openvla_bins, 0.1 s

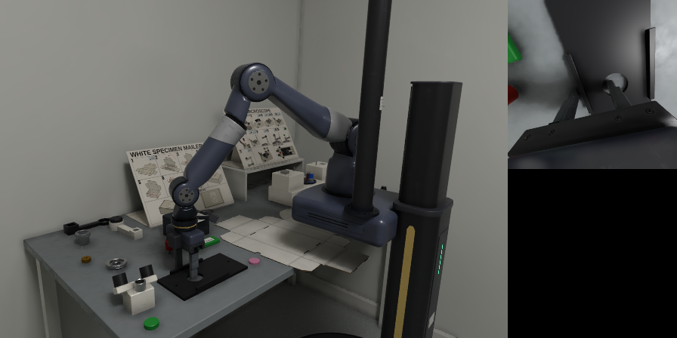R -188 276 972, -2 97 23, 74 17 -66, 56. Base. Camera 1265, 2 -97 -22

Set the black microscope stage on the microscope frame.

128 128 128 128 128 128 38 128 128 128
